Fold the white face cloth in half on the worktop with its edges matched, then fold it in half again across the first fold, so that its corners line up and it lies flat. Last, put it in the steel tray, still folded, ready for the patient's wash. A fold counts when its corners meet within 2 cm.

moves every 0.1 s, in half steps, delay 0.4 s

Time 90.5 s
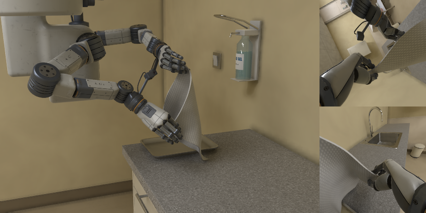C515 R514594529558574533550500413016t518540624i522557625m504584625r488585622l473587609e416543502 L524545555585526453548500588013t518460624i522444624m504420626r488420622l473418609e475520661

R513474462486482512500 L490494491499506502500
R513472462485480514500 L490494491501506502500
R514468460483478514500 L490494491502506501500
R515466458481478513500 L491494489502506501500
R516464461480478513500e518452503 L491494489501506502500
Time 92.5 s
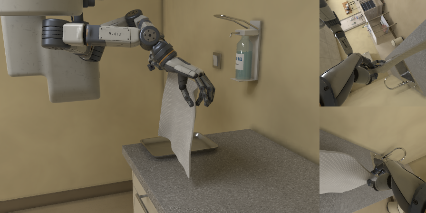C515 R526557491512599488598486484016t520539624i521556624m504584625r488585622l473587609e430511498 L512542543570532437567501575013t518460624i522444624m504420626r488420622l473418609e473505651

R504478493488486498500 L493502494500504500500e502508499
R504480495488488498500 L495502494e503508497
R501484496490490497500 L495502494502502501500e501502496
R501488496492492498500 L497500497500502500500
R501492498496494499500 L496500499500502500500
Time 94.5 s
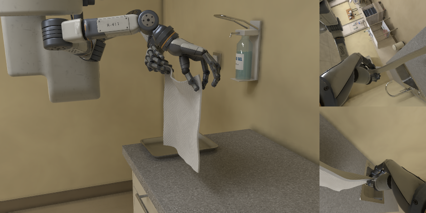C515 R529546487520593468598484514016t520539624i521556624m504584625r488585622l473587609e430511498 L509543539566534433571500570013t518460624i522444624m504420626r488420622l473418609e473505648

hold
hold
hold
R500508500e500510500 L500508500e500512500
R500522500e500526500 L500524500e500526500
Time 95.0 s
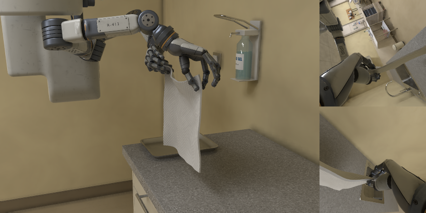C515 R529546487520593468598484513016t520539624i521556624m504584625r488585622l473587609e430511498 L509543539566534433571500570013t518460624i522444624m504420626r488420622l473418609e473505648

R501536498e500538500 L500538500e500538500
R500548500e500544500 L500548500e502548501
R500556500e498546499 L500554500e504554501
R500548500e500542500 L500548500e502548501
R500544500e500542500 L500544500e500542500
R500540500e500542500 L500540500e500540500
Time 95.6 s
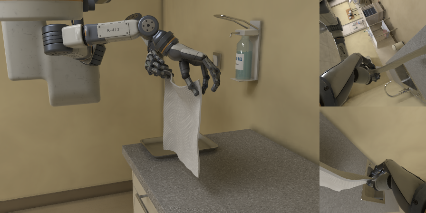C515 R529552487520593468598484513016t520539624i521556624m504584625r488585622l473587609e430519498 L509549539566534433571500570013t518460624i522444624m504420626r488420622l473418609e473513648

R500530500e500540500 L500530500e498532499
R500514500e502526501 L500514500e496516499
Re500512500
hold
hold
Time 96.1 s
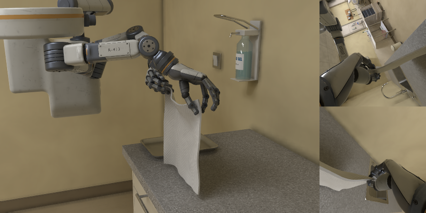C515 R529565487520593468598484513016t520539624i521556624m504584625r488585622l473587609e430530498 L509562539566534433571500570013t518460624i522444624m504420626r488420622l473418609e474525648

hold
hold
R503504503 L504504501
R509510505 L508510502
R517520505 L515520505501496498500
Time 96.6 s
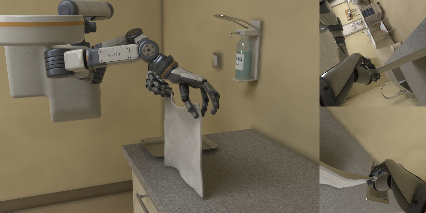C515 R529565487520593468598484513016t520539624i521556624m504584625r488585622l473587609e430532498 L509563539566534433571500570013t518460624i522444624m504420626r488420622l473418609e473526648

R527528508501498502500 L525528507501494498500e509532505
R534538512 L532536512501492498500e510540507
R540546514504498501500 L540544514501490498500e511546505
R547552516 L545550516501488498500
R551556517504498501500 L547554516501488498500
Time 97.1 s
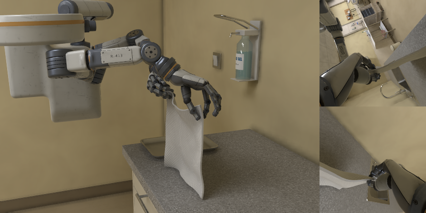C515 R532568488520593468598484514016t520539624i521556624m504584625r488585622l473587609e433533497 L512566540568534435570499572013t518460624i522444624m504420626r488420622l473418609e474530649

R553558518506498502500 L549558517501486496500
R553558518 L551558517501486496500
R553558518504498501500 L551556517501486498500
R553558518504498501500 L551554517501486498500
R547552516504498501500 L546550514501488496500
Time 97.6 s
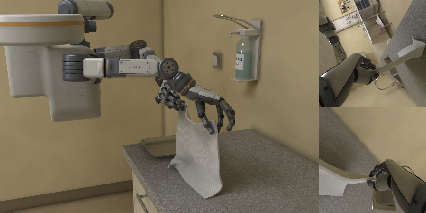C515 R543581492519594471598485515016t520539624i521556624m504584625r488585622l473587609e444535497 L522577544574533441563498578013t518460624i522444624m504420626r488420622l473418609e476540649

R542546515 L540546512501490496500e494550484
R536538513502498501500 L532538512501492498500e493546488
R528532511 L526530510501492498500e493534488
R519522506502500501500 L519520506e496522486
R511512503 L511512503500496500500e496516493
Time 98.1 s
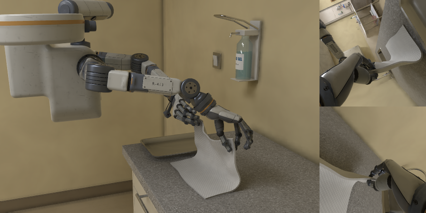C515 R557596496517596476598487516016t520539624i521556624m504584625r488585622l473587609e459543498 L536593549582531451552496585013t518460624i522444624m504420626r488420622l473418609e476554646

R506504502
L502502501
hold
hold
hold
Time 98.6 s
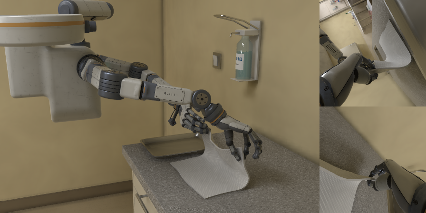C515 R564604499516596478598487516016t520539624i521556624m504584625r488585622l473587609e467548501 L543600552585530457547495588013t518460624i522444624m504420626r488420622l473418609e474563643

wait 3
Le498512501
hold
Le494514505
hold
Le496516501
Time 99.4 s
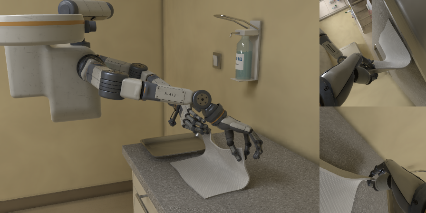C515 R564604499517596478598487516016t520539624i521556624m504584625r488585622l473587609e467548501 L543600552585530457547495588013t518460624i522444624m504420626r488420622l473418609e474564643

Le494520500
L500500500e494518500
R496502499501498498500 L496500499e498508501
R493502496503498497500 L492502498502502501500e501498502
R487506494505498497500 L485504493503502503500e503492503
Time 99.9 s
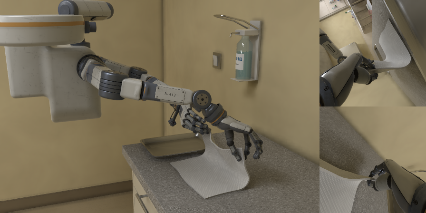C515 R564604499517596478598487516016t520539624i521556624m504584625r488585622l473587609e467548501 L543600552585530457547495588013t518460624i522444624m504420626r488420622l473418609e473567643

R481508492505498497500 L478504491503502505500
R476512489506496495500 L470508489502504507500
R470514487508496494500 L468512488503504509500
R469518486508496494500 L464516487503504509500
R467522484508496494500 L460518486503506511500
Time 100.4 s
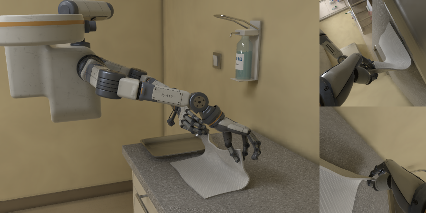C515 R562605498519596481597484517016t520539624i521556624m504584625r488585622l473587609e464547500 L540601550584533456548495588013t518460624i522444624m504420626r488420622l473418609e473568644

R467524484511496493500 L460522486504506514500
R468524482511496493500 L463524485505506512500
R470528483511496493500 L467528486503506511500
R474530484511496493500 L468532488503504511500
R479530487508496494500 L472532489503504511500
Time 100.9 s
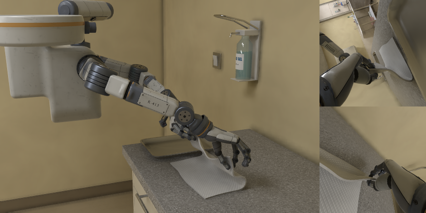C515 R554610495525596488595478520016t520539624i521556624m504584625r488585622l473587609e459544498 L531605547579541454552497585013t518460624i522444624m504420626r488420622l473418609e474565645

R480530490506496493500 L476530491501504511500
R482528490506496495500e479542500 L481528492502504509500
R487522494506496495500e483538501 L487522494502502507500
R492516498505498497500e491524502 L491516495500502506500
R495512496 L494512498e492520500
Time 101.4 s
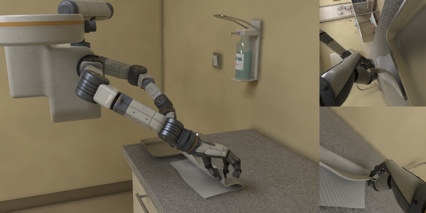C515 R547618490532595498593469520016t520539624i521556624m504584625r488585622l473587609e451550496 L521615543571551451556501583013t518460624i522444624m504420626r488420622l473418609e473567642

R498506499
hold
R500500500501500498500
hold
hold
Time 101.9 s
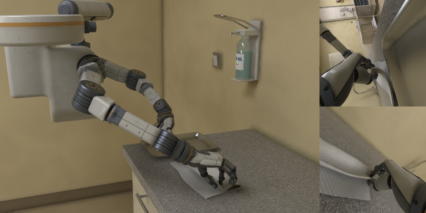C515 R545623490534594502592466521016t520538624i521556624m504584625r488585622l473587609e449556497 L519619542568554450557503582013t518460624i522444624m504420626r488420622l473418609e472571641

hold
Rt495484500i499515501m500489500r500489500l500489500 Lt497518500i499485501m500508500r500508500l500507500
Rt493475499i499524501m500490500r500490500l500490500 Lt496527500i499476501m500505500r500505500l500505500
Rt494475499i499525501 Lt497525500i499477501
Rt498491499i500508500 Lt499508500i500493500
Rt501502500i500498500 Lt500498500i500502500
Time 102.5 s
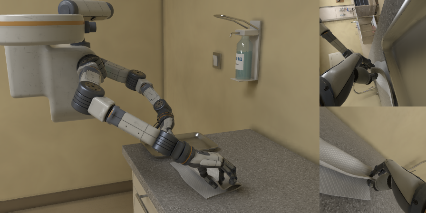C515 R545623490535594502592465520016t520538624i521556624m504584625r488585622l473587609e449557497 L519619542568554450557503582013t518460624i522444624m504420626r488420622l473418609e472571641

R500500500499498502500i501495500 Lt501496500
R500498500 Li500502500
Re496506501 L498500499t500499500
R498498499 L496500499
R495498496 L496500499e499504502
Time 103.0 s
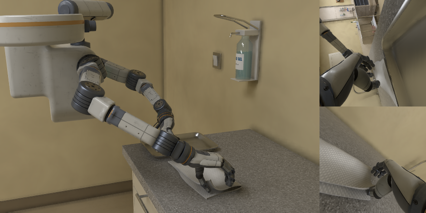C515 R545623490535594502592465520045t514516624i521577625m504574625r488575622l473577609e449557497 L519619542568554450557503582044t515483624i521424625m504425626r488425622l473423609e472571641

R490498493 L492500498e499504502
R486496490499500502500e485502500 L486500498e504496501
R482494484498502506500e486498498 L480496496e505488506
R478494477498502508500e488492498 L474492496e508480509
R476494474499502510500 L470488497
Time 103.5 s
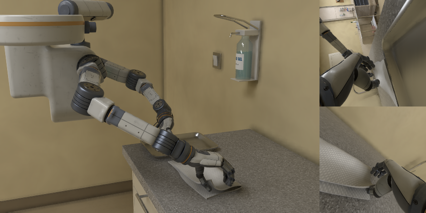C515 R544622489534594502592466521040t515519624i521575625m504574625r488575622l473577609e447558497 L518619542568554450557503582041t515481624i521425625m504425626r488425622l473423609e472571641

R479488473499506510500 L471484500
R482484476497508510500 L470480502499500498500
R485482479500512508500 L474480503
R489484482500512508500 L478482504499500498500
R493488488498508506500 L487486502499500498500e502470499
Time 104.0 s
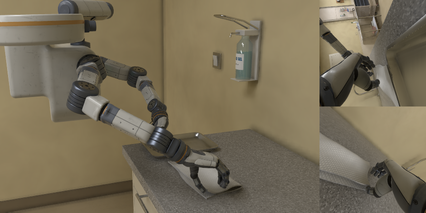C515 R539621484529596501594471520040t515519624i521575625m504574625r488575622l473577609e445556496 L513617541568554450557503582041t515481624i521425625m504425626r488425622l473423609e473566643

R496492493499506504500 L491492502e501488502
Le501500504
L500498500
hold
hold
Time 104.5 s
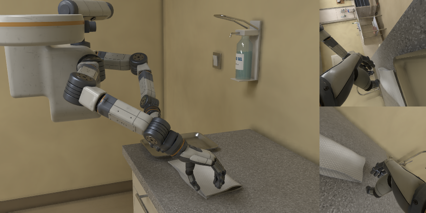C515 R535616478521598497597479512040t515519624i521575625m504574625r488575622l473577609e443549496 L506612542569552450557503582041t515481624i521425625m504425626r488425622l473423609e476552642

hold
Le499506502
Le499516510
L500500500
Le500514508
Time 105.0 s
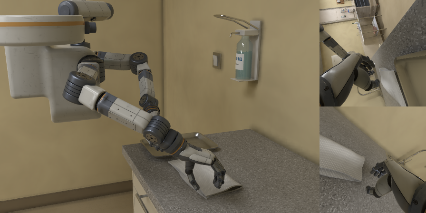C515 R534616478521598497597480511040t515519624i521575625m504574625r488575622l473577609e443549496 L506611542569552450558503582041t515481624i521425625m504425626r488425622l473423609e476552642

hold
hold
L500498500e499512504
hold
L500500500
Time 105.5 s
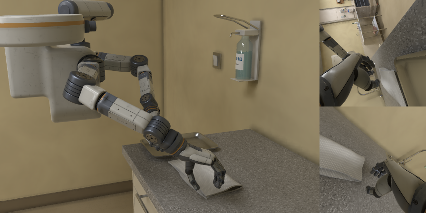C515 R534616478521598497597480511040t515519624i521575625m504574625r488575622l473577609e443549496 L506611542569552450557503582041t515481624i521425625m504425626r488425622l473423609e476555644

Le498514506
hold
hold
Le498512506
L501500498498500499500
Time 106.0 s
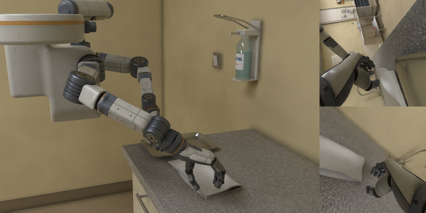C515 R534616478521598497597480511040t515519624i521575625m504574625r488575622l473577609e443549496 L506611542569552450557502582041t515481624i521425625m504425626r488425622l473423609e476558645

Le496518505
L500498500
Le496518505
L500500500e496522507
Le494528507
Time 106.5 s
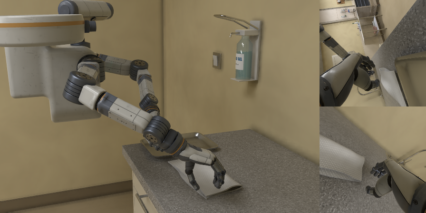C515 R534616478521598497597480511040t515519624i521575625m504574625r488575622l473577609e443549496 L506611542569551450557503582041t515481624i521425625m504425626r488425622l473423609e475561646

Le489536507
R502498501502506501500t500488500i500512500m500512500r500512500l500513500 L497492510500498500500e484546518
R507498504503518503500 L496476528502494501500e481552536
R510496509502526507500 L493460550502490501500e480546552
R509496511502528507500m500503500 L493448567501486502500e484526562
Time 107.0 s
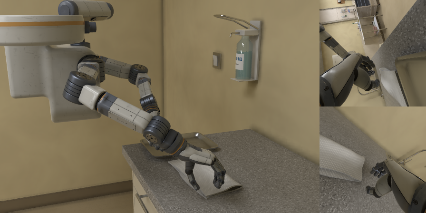C515 R534616478521598497597480511040t515519624i521575625m504574625r488575622l473577609e443549496 L506611542569552450557503582041t515481624i521425625m504425626r488425622l473423609e474566648

R509496511505526506500r500501500 L494446577501484504500e486506567
R510498509505526506500e531460509 L494452582501486502500e487494571
R510498509505526506500e534462512 L495458586503486503500e485490573
R509500511505526506500e532470512 L498468585502484507500
R509500511505526506500e522482509 L499478585502480509500
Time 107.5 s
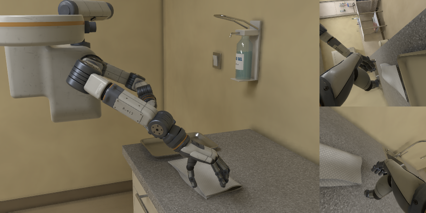C515 R536615480515599496598484489064t515507624i521586625m504586625r488587622l473588609e449539497 L504601556573554457549503587041t515481624i521425625m504425626r488425622l473423609e469577662

R512500510505528506500 L501488588502478509500e467504561
R512500510505528506500 L503492595503476509500e460504563
R512500510503528505500 L503494601503478509500
R510500509503528505500 L504494606502478509500
R512502510505528506500 L505494608502478507500
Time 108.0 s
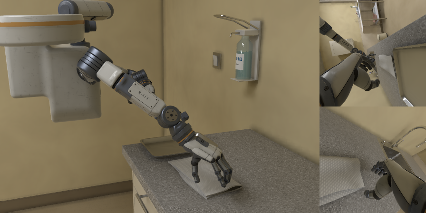C515 R539615483509599496594490468064t515507624i521586625m504586625r488587622l473588609e455533499 L503593578575558469536504593041t515481624i521425625m504425626r488425622l473423609e464576678

R510504509505528506500 L505494608503478509500
R509506511505528506500 L505494608503480509500
R511506512503528505500 L505494608502480509500
R511506512503528505500 L504494606502478507500
R509506511505526506500 L504494606502478507500
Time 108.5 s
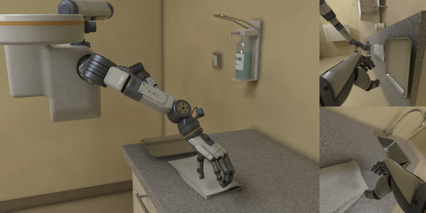C515 R542615486503600499581497442064t515507624i521586625m504586625r488587622l473588609e459538499 L504592610575565488513504599041t515481624i521425625m504425626r488425622l473423609e447572700

R509506511505526506500 L506494606502480509500
R511506514505528506500 L506494604503480509500
R511508514504528507500 L505496593504482507500
R511508512504528507500 L503496580503484505500
R511506512503526505500 L503496561501488504500
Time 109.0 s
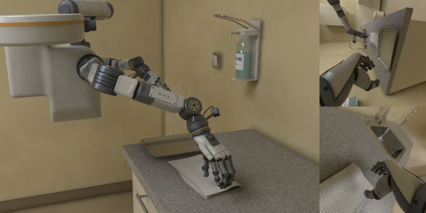C515 R544617489499600503565503424064t515507624i521586625m504586625r488587622l473588609e463544500 L504590638572570501496503600041t515481624i521425625m504425626r488425622l473423609e431564712

R509506511503524503500 L503498545501490504500
R507504506501514502500 L503500524
L500500506
hold
R498500499500500500500
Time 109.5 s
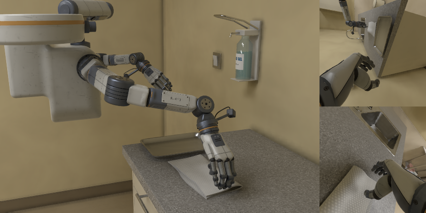C515 R547619493494599508541510409064t515507624i521586625m504586625r488587622l473588609e472554504 L505589661566574513481500598041t515481624i521425625m504425626r488425622l473423609e417558717

R500504500
R501514498
R501524498
R501524498
R501520498
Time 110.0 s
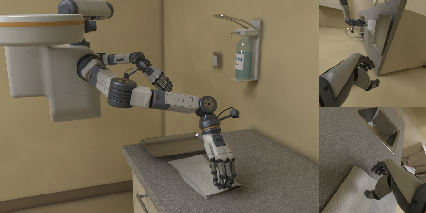C515 R547619493494599509539510409064t515507624i521586625m504586625r488587622l473588609e473555505 L505589662566574513480500598041t515481624i521425625m504425626r488425622l473423609e416557717

hold
hold
R500500500
R500502500
R500508500500502500500
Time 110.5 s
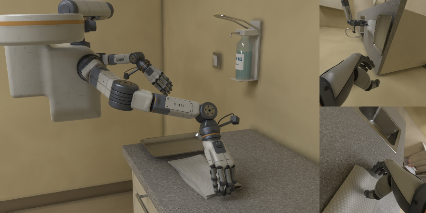C515 R547624492494599509539510409064t515507624i521586625m504586625r488587622l473588609e474557505 L505589662566574513480500598041t515481624i521425625m504425626r488425622l473423609e416557717

R500512500
R500512500
R500510500
R500500500
hold
Rt500500501i499501501
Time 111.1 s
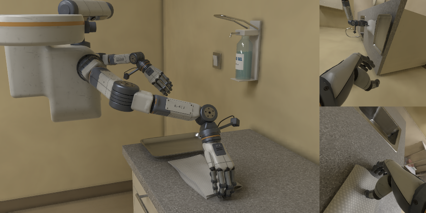C515 R547626492494599509538510408064t515507624i521586625m504586625r488587622l473588609e474558506 L505589662566574513480500598041t515481624i521425625m504425626r488425622l473423609e416557717

hold
hold
hold
Rm500499500
Rm500487501
Rm498492503
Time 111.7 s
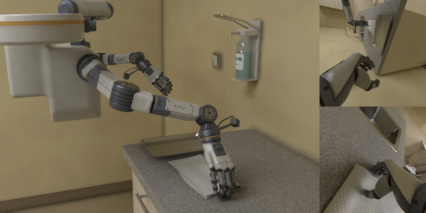C515 R547626492494599508539510408065t515507625i521587626m504586625r488587622l473588609e474558506 L505589662566574513480500598041t515481624i521425625m504425626r488425622l473423609e416557717

Rm500483496
Rm500483495
R499502502m501483494
Rm501484492
Rm501485491
Rm501486490
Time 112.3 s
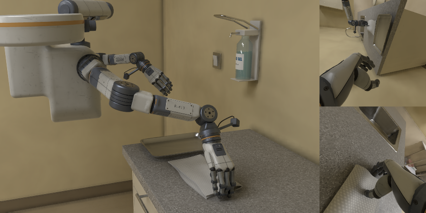C515 R547626492494599508539510408055t515507625i521587626m504567623r488587622l473588609e474558506 L505589662566574513480500598041t515481624i521425625m504425626r488425622l473423609e416557717

Rm500487491
Rm501491493
hold
hold
hold
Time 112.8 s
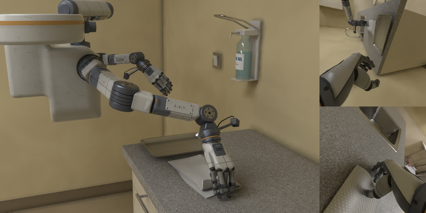C515 R547626492494599508538510408043t515507625i520588626m505543609r488587622l473588609e474558506 L505589662566574513480500598041t515481624i521425625m504425626r488425622l473423609e416557717

hold
hold
hold
Rm500503506
Rm499513511
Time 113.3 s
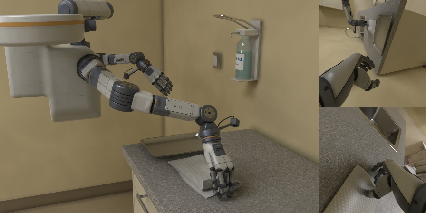C515 R547626492494599508538510408041t515507625i520588626m506538606r488587622l473588609e474558506 L505589662566574513480500598041t515481624i521425625m504425626r488425622l473423609e416557717

Rm499514511
Rm499515510
Rm500516508
Rm500515506
Rm500514504
